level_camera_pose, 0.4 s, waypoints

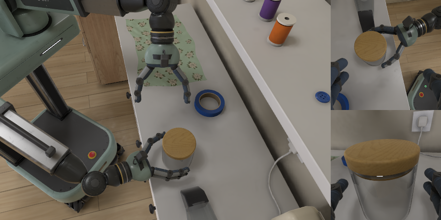R 32 683 297, 86 21 46, 47 0 -88, 120, tips 0 -69 145, 12 68 147, -12 68 147. L 0 528 397, 1 84 -54, -100 0 -3, 119, tips 0 68 145, 12 -67 147, -12 -67 147. Camera 1550, 1 83 56, 100 -1 0
R508671324586521546547500412120t500500500i500500500m500500500 L500632349501584446400500497119t500500500i500500500m500500500

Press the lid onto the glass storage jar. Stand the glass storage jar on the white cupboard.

R492664316586521546547500412120 Lt500501500i500500499
